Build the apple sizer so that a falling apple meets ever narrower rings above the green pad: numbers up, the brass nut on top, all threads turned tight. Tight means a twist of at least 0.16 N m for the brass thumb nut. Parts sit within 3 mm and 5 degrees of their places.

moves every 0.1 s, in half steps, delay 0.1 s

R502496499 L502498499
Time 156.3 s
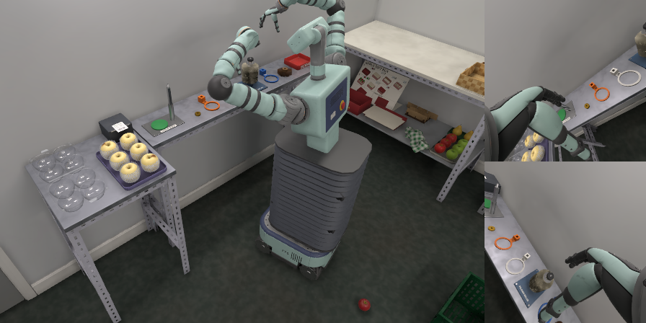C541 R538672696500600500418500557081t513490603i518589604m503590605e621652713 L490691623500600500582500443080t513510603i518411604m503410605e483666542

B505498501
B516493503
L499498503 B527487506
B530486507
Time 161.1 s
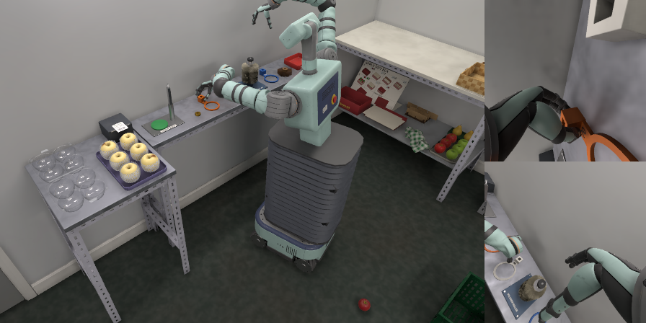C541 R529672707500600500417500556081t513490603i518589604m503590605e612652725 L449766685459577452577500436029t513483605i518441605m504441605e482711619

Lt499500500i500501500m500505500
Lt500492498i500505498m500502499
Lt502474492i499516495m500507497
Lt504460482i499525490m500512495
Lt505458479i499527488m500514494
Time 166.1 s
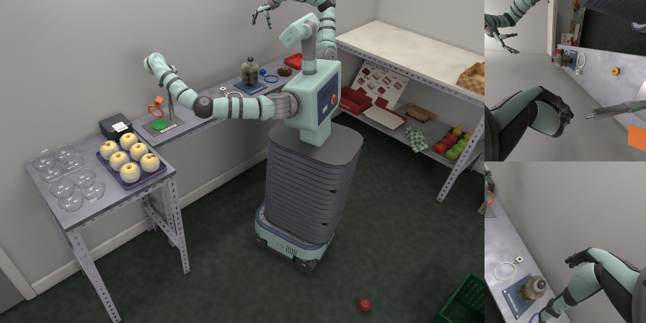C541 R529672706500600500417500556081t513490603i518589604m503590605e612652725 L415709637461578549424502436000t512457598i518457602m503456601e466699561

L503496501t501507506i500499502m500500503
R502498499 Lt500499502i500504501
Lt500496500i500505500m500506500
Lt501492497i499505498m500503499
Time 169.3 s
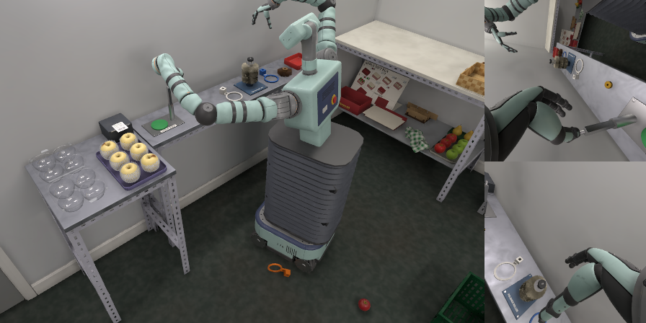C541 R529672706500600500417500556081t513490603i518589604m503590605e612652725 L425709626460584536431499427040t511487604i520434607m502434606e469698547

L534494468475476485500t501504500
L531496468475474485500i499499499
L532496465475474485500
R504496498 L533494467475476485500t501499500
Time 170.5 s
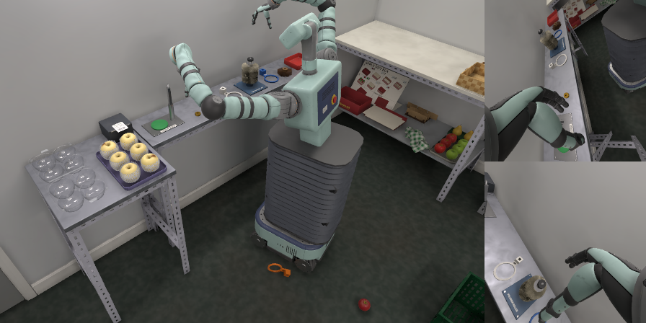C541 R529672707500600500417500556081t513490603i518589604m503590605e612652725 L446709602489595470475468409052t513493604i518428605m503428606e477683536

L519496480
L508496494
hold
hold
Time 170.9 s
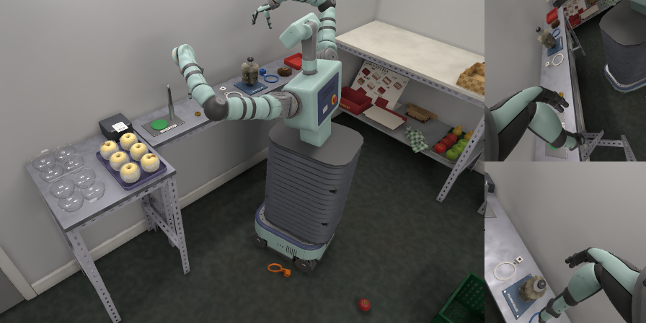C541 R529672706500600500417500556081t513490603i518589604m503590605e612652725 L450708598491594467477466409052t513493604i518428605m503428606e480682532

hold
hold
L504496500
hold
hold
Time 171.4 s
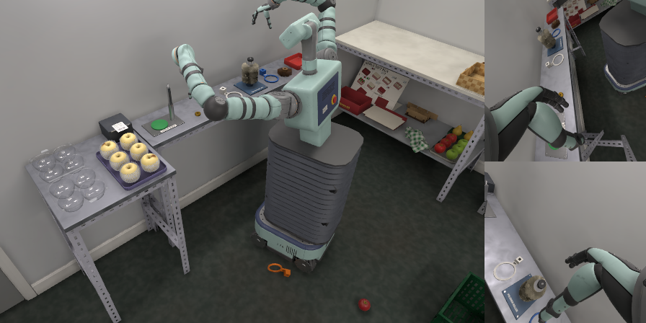C541 R529672707500600500417500556081t513490603i518589604m503590605e612652725 L450708598492594467477466409052t513493604i518428605m503428606e480682532

hold
R503504501e492512506 L503504501
R499520503e480536518 L501520502e490528507
R497536504499500498500e472558524 L499536503499500498500e486550507
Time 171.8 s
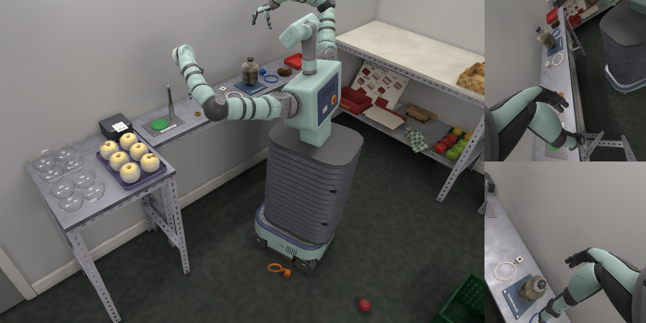C541 R529673707500600500417500556081t513490603i518589604m503590605e611653726 L450710598491594467477466409052t513493604i518428605m503428606e479682532

R499542503e471566523 L499540503e485560505
R502532499e476560520 L502532499e488554503
R507514497501500502500e484538512 L505514497501500502500e494536501
R513498494e492516506 L509496496e496514502
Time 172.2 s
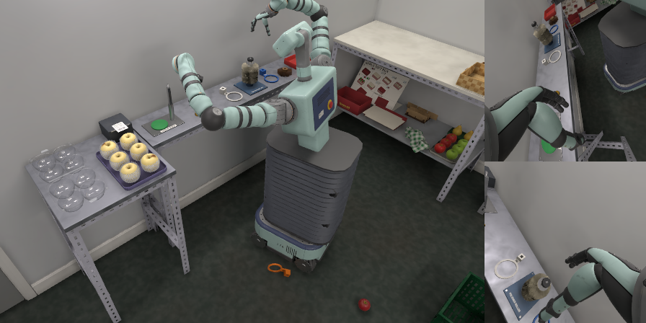C541 R527682707501600499417501556081t513490603i518589604m503590605e606666731 L449719599492594466477466409052t513493604i518428605m503428606e477694533

R513492494 Le497500504
hold
L502500499
hold
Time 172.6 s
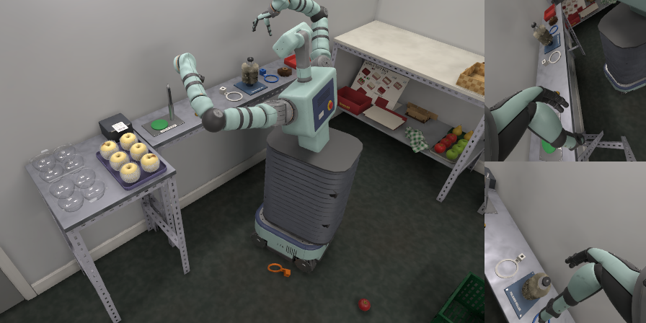C541 R529681706500600500417500556081t513490603i518589604m503590605e605668731 L450718598492594467477466409052t513493604i518428605m503428606e477695532

B499500502
B496498512
B491495528
B485492543
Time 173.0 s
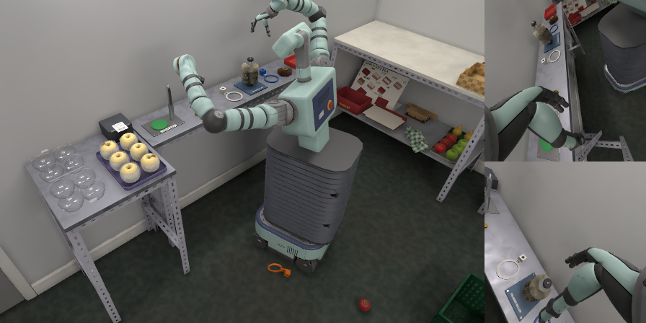C541 R527682705501600500416501553081t513490603i518589604m503590605e604668732 L451718595493594466479466408052t513493604i518428605m503428606e479695531

B481489555
B479487563
B478487568
B478487568
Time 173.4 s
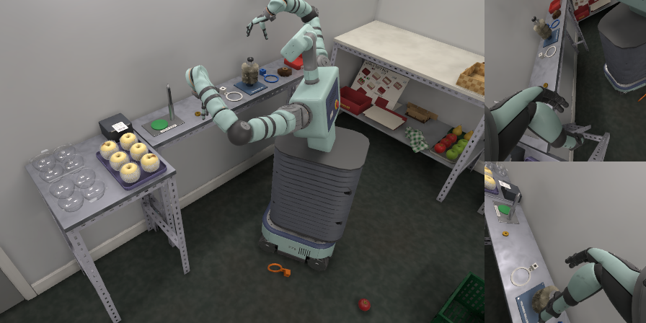C541 R522681691500600500407500538081t513490603i518589604m503590605e593668732 L466718569499594466496466406052t513493604i518428605m503428606e502695513

B479488562
B482490553
B486493542
B491495527
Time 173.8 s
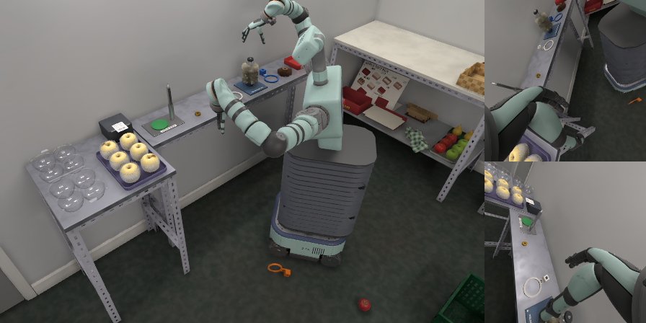C541 R518681677500600500402500521081t513490603i518589604m503590605e580668729 L485718547505594466513466407052t513493604i518428605m503428606e532695498

B496498511
hold
hold
hold
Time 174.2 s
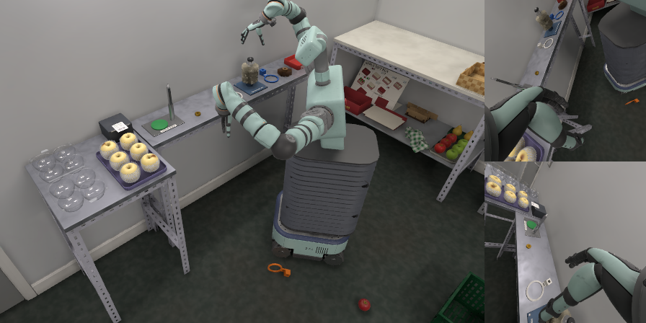C541 R517682675501600500402501517081t513490603i518589604m503590605e576668728 L488718544506594466516466407052t513493604i518428605m503428606e540695494

hold
hold
hold
hold
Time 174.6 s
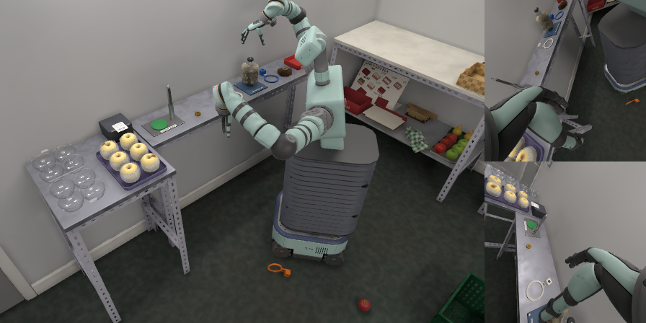C541 R517681675500600500402500517081t513490603i518589604m503590605e577668728 L489718544506594466516466407052t513493604i518428605m503428606e540695494

hold
R501504502 L501502502
R501518502e487524502 L501516502e490524502
R498534501499500498500e477546502 L500536500499500498500e485546501
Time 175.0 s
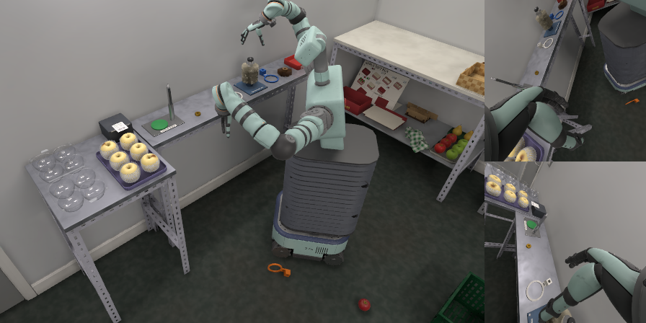C541 R517682675500600500402500517081t513490603i518589604m503590605e577668729 L488719544506594466516466407052t513493604i518428605m503428606e540695494

R494548501e471560505 L496550502e485558501
R494552501e477560507 L496552502e489556496
R501548502e479556508 L502548499e492554497
R509538500e480550505 L506538499e492546497
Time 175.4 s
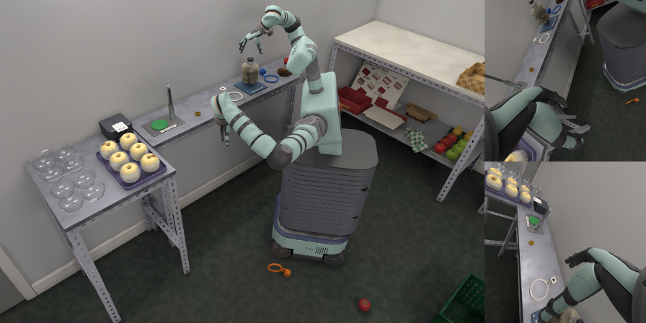C541 R515695675502600500402502517081t513490603i518589604m503590605e572680730 L487731544507594466515465408052t513493604i518428605m503428606e538706494

R509530500e483544501 L507530501e498528501
R509530500e483546501 L507528501e505516502
R507524501e481544498 L506522499e505520502
R509508500501500502500e485530496 L506506499501500502500e504518503
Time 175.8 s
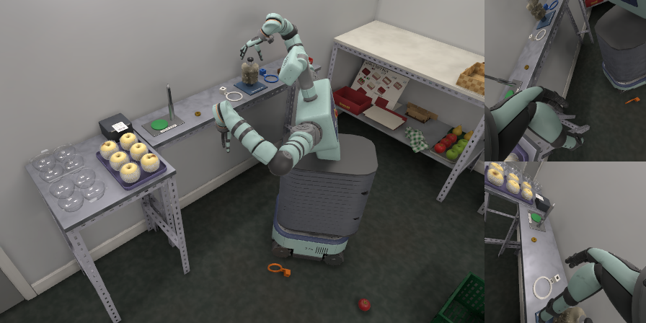C541 R516703675501600500402501517081t513490603i518589604m503590605e568691731 L488739544507594466515465408052t513493604i518428605m503428606e539713493

R508494498 L506494499e501506502
hold
hold
R503502501
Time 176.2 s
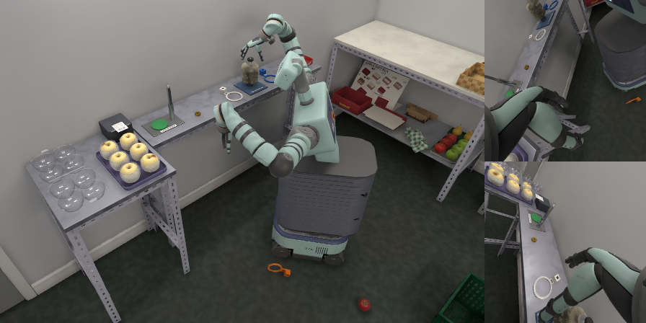C541 R517702674500600500402500517081t513490603i518589604m503590605e567694730 L489739543506594466516466407052t513493604i518428605m503428606e540715493

hold
R496508502e494510501 L496508502e493506503
R495524503499500498500e487528502 L496524502e490522502
R495542503e479548503 L496540502499500498500e488540503
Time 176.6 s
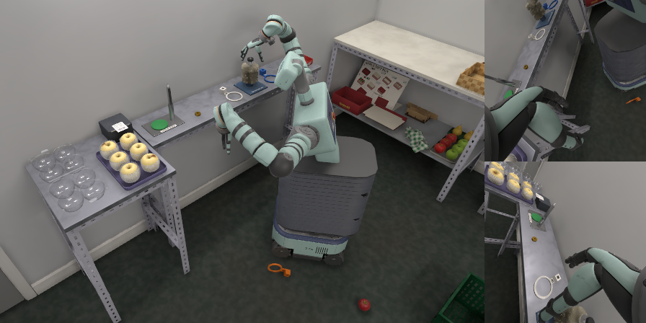C541 R517704675501600500402501517081t513490603i518589604m503590605e567695730 L488741544506594466516466407052t513493604i518428605m503428606e540716493

R495550503499500498500e476558505 L488564503499500494500e480552505
R498552501e478558504 L478588504499500489500e470558507
R502544499e481552502 L476592505498500490500e464560508
R508532498501500502500e480548500 L480582505498500490500e464560508
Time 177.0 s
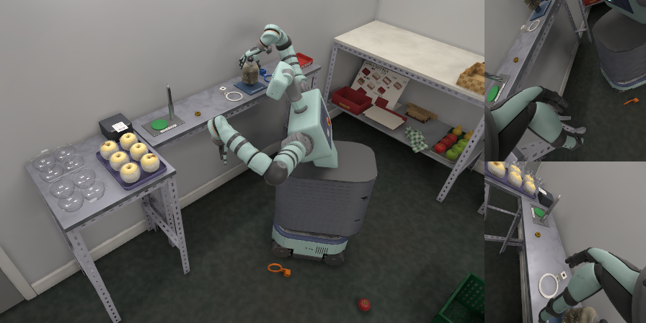C541 R515716675502600499402502517081t513490603i518589604m503590605e563706732 L484758544512593465513464408052t513493604i518428605m503428606e536727494

R513518500e476544496 L486558504498500492500e468558506
R515502499501500502500e480530494 L495524503e478540506
R511492499
L506494499
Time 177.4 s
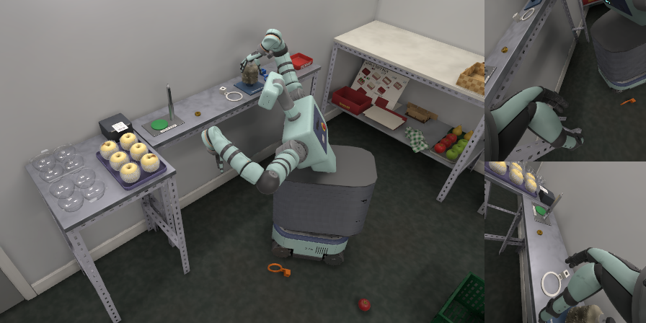C541 R517720675501600500402501517081t513490603i518589604m503590605e559715731 L481769545516592465512463408052t513493604i518428605m503428606e530739495

hold
hold
R496502502 L503528501500498500500t500497501i500502500m501502500
L508554503500492500500t500494501i500505500m501505500
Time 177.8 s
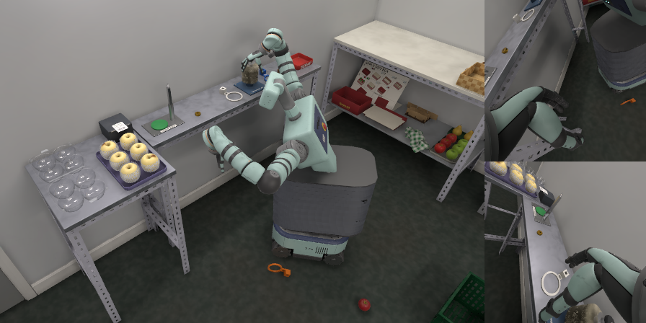C541 R517719675500600500402500517081t513490603i518589604m503590605e559715731 L482769545516592464512463408052t513493604i518428605m503428606e530739495

L516572501500484500500
L522582500501474502500t499500500i500501500m500501500
L522580500501468502500t500490498i500507499m500504499
L520574500501466502500t500499500i500502500m500502500e526516490
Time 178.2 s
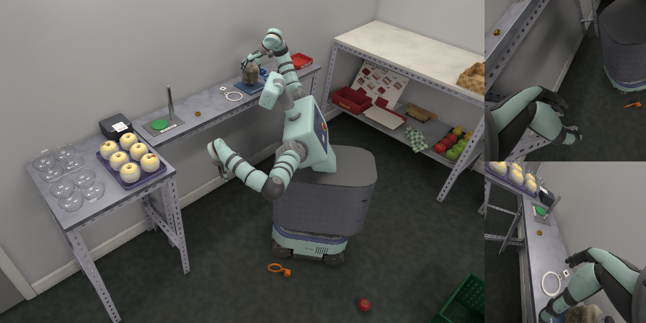C541 R517719675501600500402501517081t513490603i518589604m503590605e559715731 L485786545520592467526463411044t513489605i518432605m504432606e534745491

L521570499498464501500t501491498i500507499m500505499e526508490
L524570500498464501500t500503500i500499500m500501500e524510491
L524568500501464502500i500498500
L524568500501464502500
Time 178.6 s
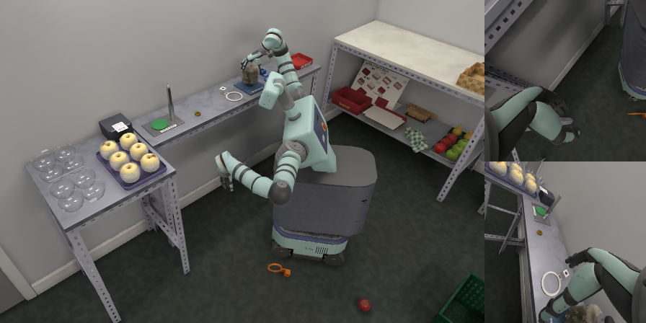C541 R517719675501600500402501517081t513490603i518589604m503590605e559715731 L490803545528592473550462422034t513483604i518437605m504436605e541748489

L524568500499464503500m500499500
L526568499498464501500
L528568498500464500500
L528568498499464503500e498504501
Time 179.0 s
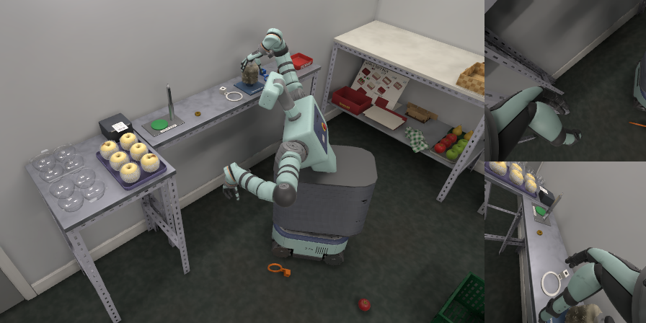C541 R517719675501600500402501517081t513490603i518589604m503590605e559715731 L496819545534592482570462439039t513487604i518434605m504435605e546750487

L527568496499464503500
L527566496498464501500
L528566498498464501500e464488508
L528566498499464503500e455490512
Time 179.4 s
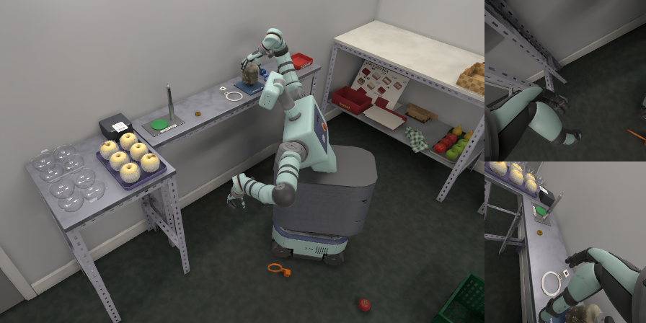C541 R517719675501600500402501517081t513490603i518589604m503590605e559715731 L502835545538592491584462461039t513487604i518434605m504434605e545750487

L530566497498464501500e446500512
L532566498498464501500
L532566498496464502500
L530566497498464501500e435536517
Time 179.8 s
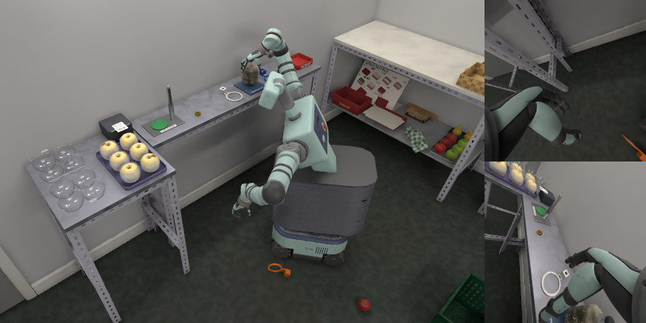C541 R517719675501600500402501517081t513490603i518589604m503590605e559715731 L509851545539592500591462486039t513487604i518434605m504434605e535749490

L530566497499464503500
L532566498499464503500
L532566498498464501500
L534566497498462501500
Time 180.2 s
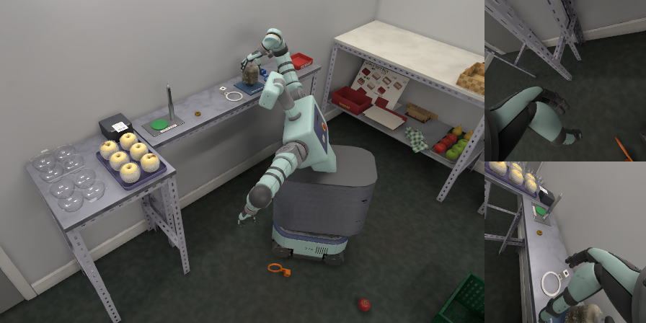C541 R517719675501600500402501517081t513490603i518589604m503590605e558715731 L515866544537592510592462512039t513487604i518434605m504434605e523759494

L535566499498462501500e477576513
L535564499500464500500e492578511
L534564497498464501500e505578506
L534566497497462499500e517580503
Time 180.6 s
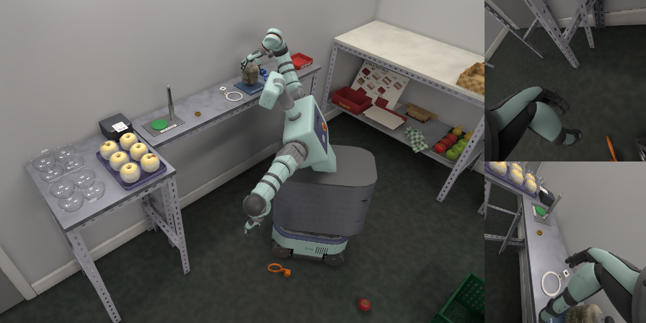C541 R517719675501600500402501517081t513490603i518589604m503590605e558715731 L523881544533593519585462537039t513487604i518434605m504434605e517775497

L536564496499464498500e526578503
L537564498500464500500e547578496
L535564499498464501500e573580490
L537564498498464501500e587578492
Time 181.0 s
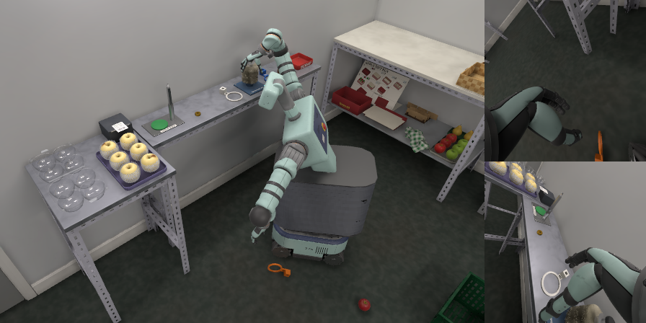C541 R517720675501600500402501517081t513490603i518589604m503590605e558715731 L530897544527592527571462560039t513487604i518434605m504434605e524792497

L539564497498464501500e592572498
L538564495498464501500e592568507
L539564497499464498500e589562515
L538564500500464500500e586558523
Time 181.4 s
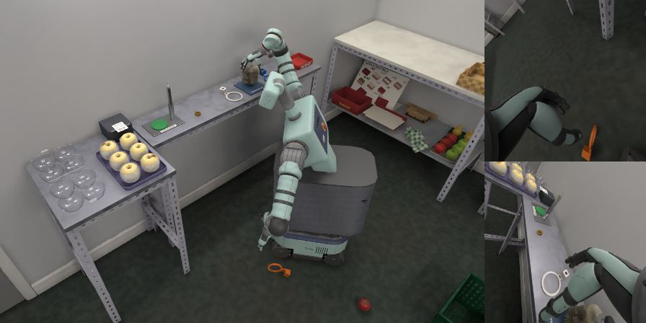C541 R517719675501600500402501517081t513490603i518589604m503590605e558715731 L538912544520593532551462577039t513487604i518434605m504434605e544808496

L538564500498464501500e583556531
L539566499498464501500e579552540
L542568500500464500500e579550549
L543572502500466500500e579550560
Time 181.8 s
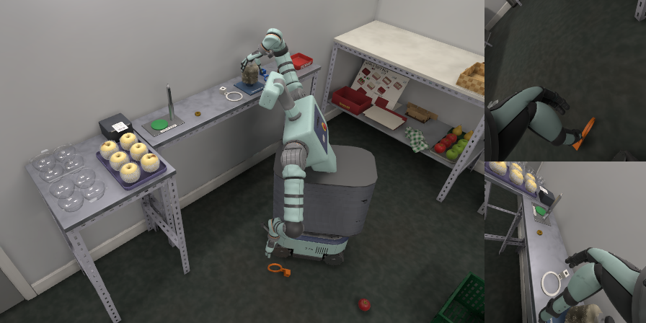C541 R517719675501600500402501517081t513490603i518589604m503590605e558715731 L546927544511593536527462589039t513487604i518434605m504434605e563821503

L545576501498472501500e571548570
L545574501498480501500e556542575
L538560500500490500500e538534566
L529542500500496500500e521524550
